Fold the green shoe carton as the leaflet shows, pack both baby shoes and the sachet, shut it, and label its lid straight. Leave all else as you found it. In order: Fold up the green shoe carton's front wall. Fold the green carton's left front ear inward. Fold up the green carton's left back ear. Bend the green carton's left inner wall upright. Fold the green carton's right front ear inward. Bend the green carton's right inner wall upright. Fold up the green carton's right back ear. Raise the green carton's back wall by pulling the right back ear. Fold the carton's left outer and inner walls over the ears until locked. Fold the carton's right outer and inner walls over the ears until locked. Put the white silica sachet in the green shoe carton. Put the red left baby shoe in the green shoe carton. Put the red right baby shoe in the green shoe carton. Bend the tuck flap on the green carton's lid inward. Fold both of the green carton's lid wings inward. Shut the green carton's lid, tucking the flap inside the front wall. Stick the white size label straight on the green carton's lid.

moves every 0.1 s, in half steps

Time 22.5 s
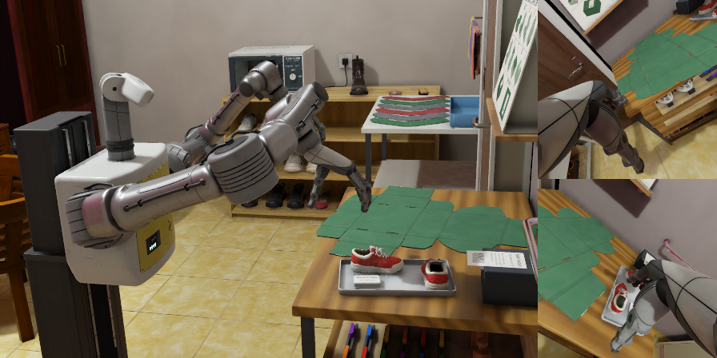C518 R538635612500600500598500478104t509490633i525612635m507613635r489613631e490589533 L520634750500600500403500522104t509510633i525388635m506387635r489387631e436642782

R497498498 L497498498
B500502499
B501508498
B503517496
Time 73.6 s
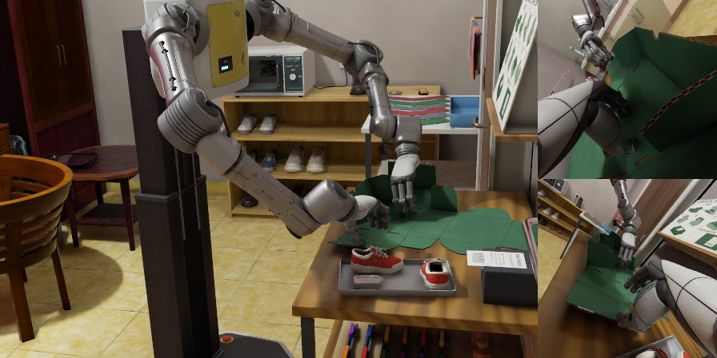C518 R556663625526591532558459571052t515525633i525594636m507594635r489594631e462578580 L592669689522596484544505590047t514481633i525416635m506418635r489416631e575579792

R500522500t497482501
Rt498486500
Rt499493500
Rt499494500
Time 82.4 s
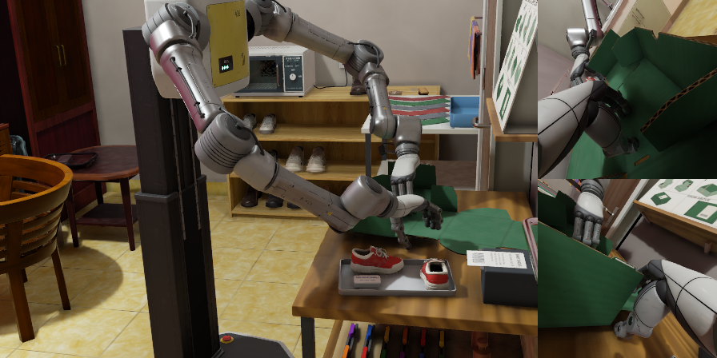C518 R588666635534591522577460549068t512510634i525594636m507594635r489594631e478593594 L592669689522596484544505590047t514481633i525416635m506418635r489416631e575579792

hold
Rt500498500
R503504502
R509504515t500497500
R518502529
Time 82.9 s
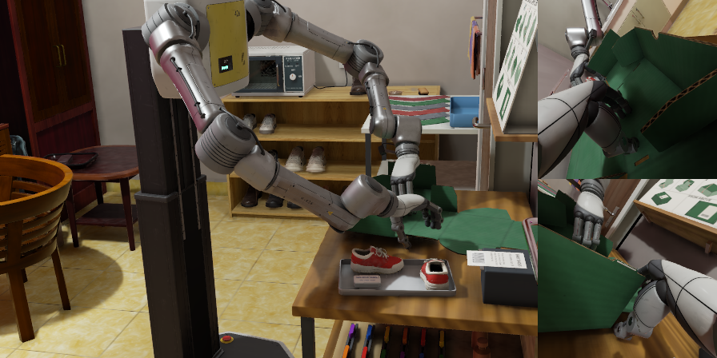C518 R589666636534592521577460549070t512508634i525594636m507594635r489594631e478593595 L592669689522596484544505590047t514481633i525416635m506418635r489416631e575579792

R523484536499500502500
R524462537497500508500
R529454544493498512500
R531462551490496515500t500501500
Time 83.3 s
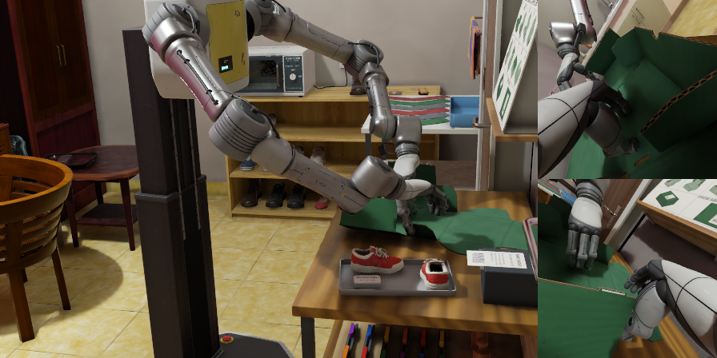C518 R594659645529594518579466551072t511506634i525594636m507594635r489594631e486585594 L592669689522596484544505590047t513481633i525416635m506418635r489416631e575579792

R534476557488492518500t500502500
R534486560487488520500
R534500560487486520500t501503500
R532512559489486517500t501504500
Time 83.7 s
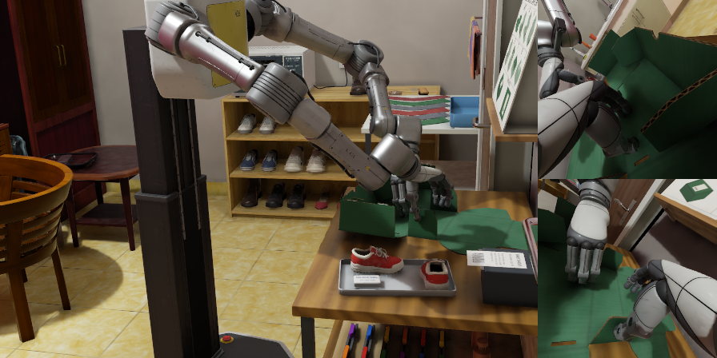C518 R599657657514598511578482560072t511506634i525594636m507594635r489594631e507568600 L592669689522596484544505590047t514481633i525416635m506418635r489416631e575579792

R530524555493488509500
R527534550496488505500t501504500
R520548539499492502500
R515552530
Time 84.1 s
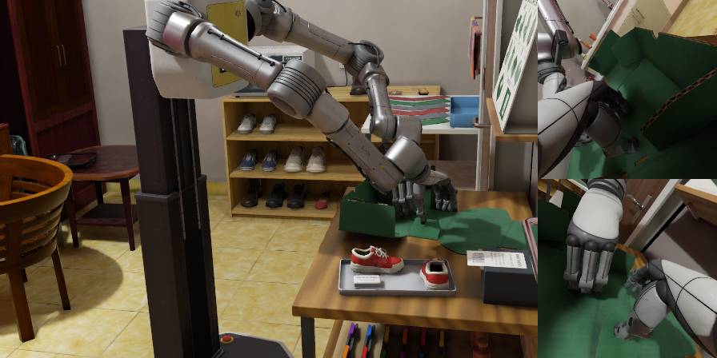C518 R604665666510599510574486566069t512508634i525594636m507594635r489594631e517569612 L592669689522596484544505590047t514481633i525416635m506418635r489416631e575579792

R508536516500498500500t500503500
R503518505
R502516501t501505501
hold
